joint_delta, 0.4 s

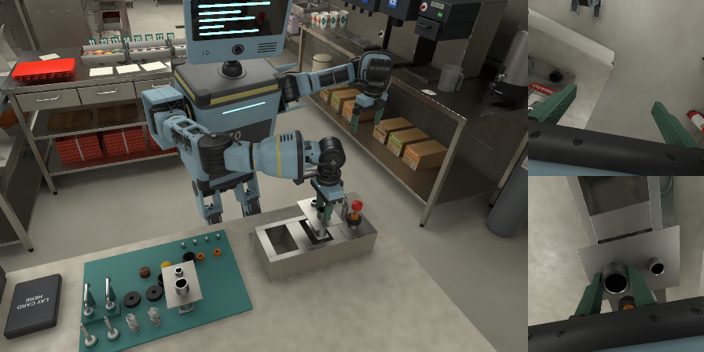R joints 107 0 -88 56 93 -93 -20, 547 23 199, 2 2 -100, -97 22 -2, 36. L joints 133 75 -96 117 -71 108 -135, 342 384 296, 0 0 -100, 0 100 0, 110. Torso joints 502. Base. Camera 1089 -547 906, -67 44 -60, 54 84 2

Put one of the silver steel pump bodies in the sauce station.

R455516474532477563513490 L500501500500500500500500 B500500500
